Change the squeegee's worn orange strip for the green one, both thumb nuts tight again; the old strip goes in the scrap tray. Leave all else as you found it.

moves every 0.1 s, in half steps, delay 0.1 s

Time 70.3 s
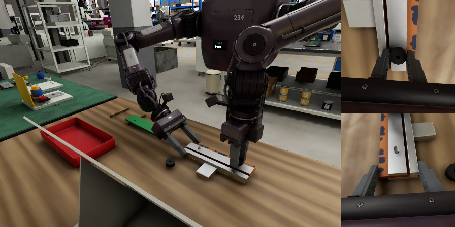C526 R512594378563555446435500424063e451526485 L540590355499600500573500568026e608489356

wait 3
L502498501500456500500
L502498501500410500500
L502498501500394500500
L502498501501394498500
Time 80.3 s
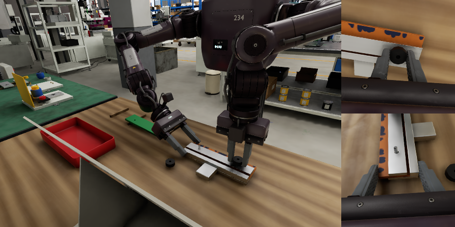C526 R513594378563555446435500424063e451526485 L540589354499600499583500445026e610497354

L501500503501474498500
L501500503500474500500
L501500503500474500500
L500500504500474500500e502540494
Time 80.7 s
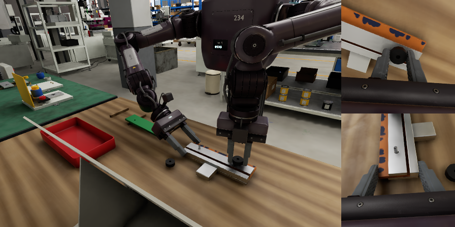C526 R513594378563555446435500424063e451526485 L540589355500600500593500464026e610498354

L501498503500478500500e504572493
L503494499502488501500
L503488499
hold
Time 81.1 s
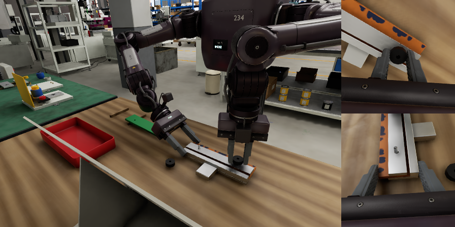C526 R512594379563555446435500424063e451526486 L540589354499600501597501476026e612507353

hold
hold
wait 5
L493480496
L487466487500502500500e480472501
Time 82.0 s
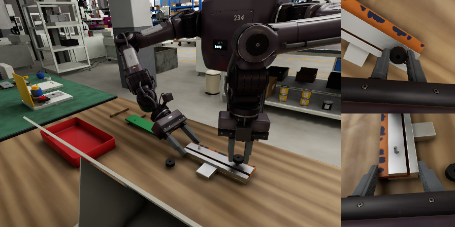C526 R512594378563555446435500424063e451526485 L540588354500600501597500476026e612506353

L481478481500514500500e475462503
R501498503500500500519 L479496477499528502500e472470503
L479506477497534501500e472476503
L483508479498534499500e469478504
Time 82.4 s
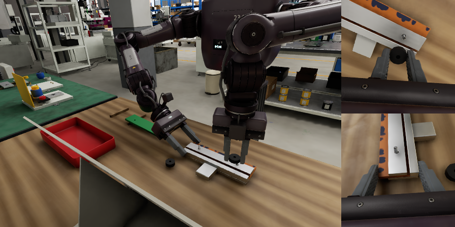C526 R512594378563555446435500424063e451526485 L535584349499600500593501462026e608500353

L483508482500534500500e468478505
L483508482500534500500e470478507
L484508480499534502500e471488505
L484508480499534502500
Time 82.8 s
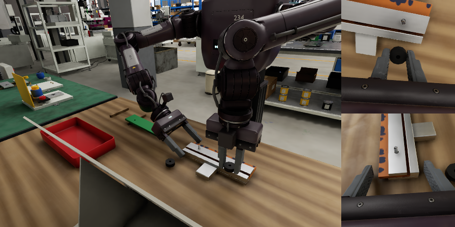C526 R512594379563555446435500424082e451526486 L531587345500600500579500439026e602495354

R502500501 L485510483500534500500
L486514481500532500500
L483520482499532502500
L485526486499528502500
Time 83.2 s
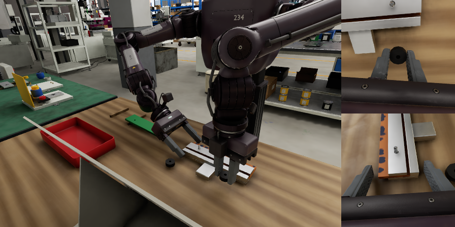C526 R512594378563555446435500424082e451526485 L528590340500600500561501421026e597495355

L493530493498518499500
L498530496498508499518
L500518500
hold
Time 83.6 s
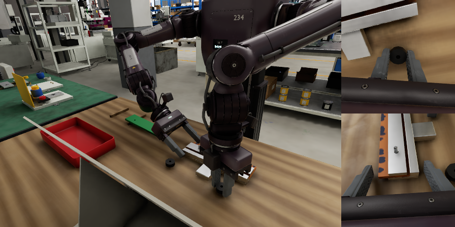C526 R512594379563555446435500424082e451526485 L526596338500600500551500414026e593498355

hold
hold
hold
hold
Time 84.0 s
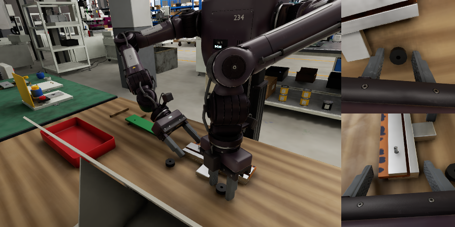C526 R512594379563555446435500424082e451526485 L526597338500600500551500414044e593498355

L502498501
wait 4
L502498501
hold
hold
R502476501502502501500 L502484501
R502456501503506502476 L502470501
R499464502509514504500 L501466503
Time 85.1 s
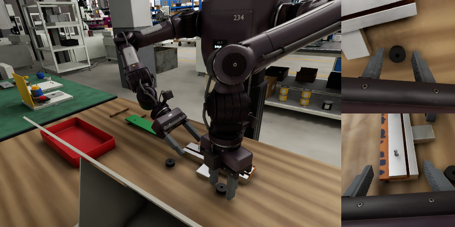C526 R512591378563556445434501425082e451525486 L526594338500600500551500414044e593498355

R499482502517522504500 L502470504500508500500
R500492500519526503500 L502482501500546500500
R499494497519528503500 L500494500500588500500
R498496499519528503500 L499498502500606500500
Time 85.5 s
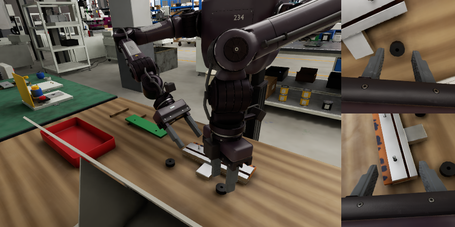C526 R512587378551564443422508438060e450522486 L526590338500600500529500404044e594494356

R499496502521526504500 L502498501500606500500e485478509
R501496503521526504500 L502498501500606500500e490490505
R502496501521528504500 L501498503500608500500
R499498502521528504500 L503500502500608500500e492500502
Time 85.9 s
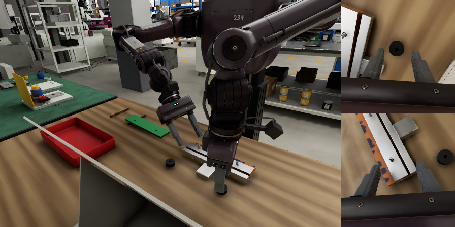C526 R512587378538574445411514458058e451520482 L526590338500600500449500414044e593491357

R499496502519528503500 L502498501499608502500e496506500
R501496503521528504500 L502498504499608502500
R500496504522526502500 L502498504500608500500e493504500
R501496503520526499500 L501498503500608500500
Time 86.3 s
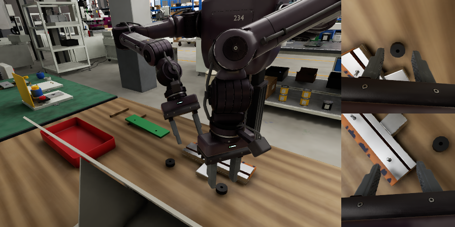C526 R511586378524584451403517480058e453517475 L526590338500600500402500479044e593490357

R502498504518528495500 L503500502499602502514e499508497
R502496504518528490500 L516492513502570508500
R504494505518526488500 L533490526507536514500
R505494503516526489500 L543484533511524519500
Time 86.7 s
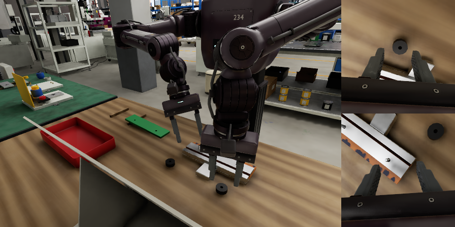C526 R511586378520589459403524504058e455515468 L528589339496600502409496541044e596490356

R505494503516528489500 L550482537515524521500
R503494502518528488500 L550482540514524523500
R505496503516526486500 L549484541514524523500e598532506
R504496505516526486500 L544484535513522520500e582534510
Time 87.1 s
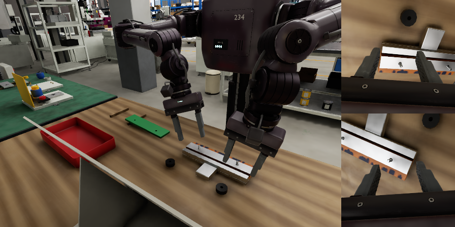C526 R513585379520592466409530527058e458515464 L539586347481597514420476556058e618491355

R502494504518528488500 L536486528509516515500
R502494504518528488500 L517490518506510509500
R504496505516526486500e509498487
R502496504514524490500e507484490
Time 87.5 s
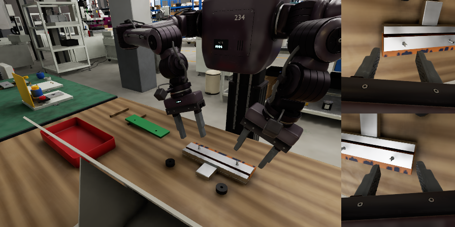C526 R514584379523594474420534550058e459516461 L545583352473594522430465562058e633497358

R501496503513520492500e507476485
R503496502506512494500
R503496502501504498500
R500498504
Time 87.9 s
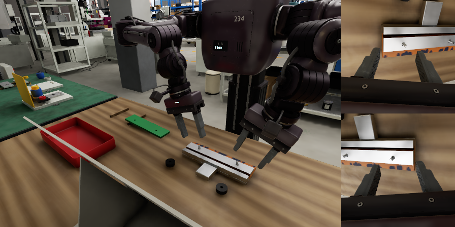C526 R514584379526594477429534562058e460512459 L545583352474594523430465562058e633497358

hold
hold
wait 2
R500498504
hold
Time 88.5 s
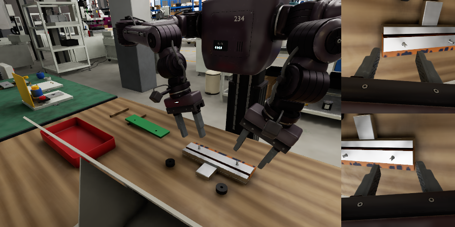C526 R514583379526594478429534562058e460512459 L545583352474594523429465562058e632497358

L501498503
hold
hold
R503518499 L498518506
R506536499 L496536509498500499500
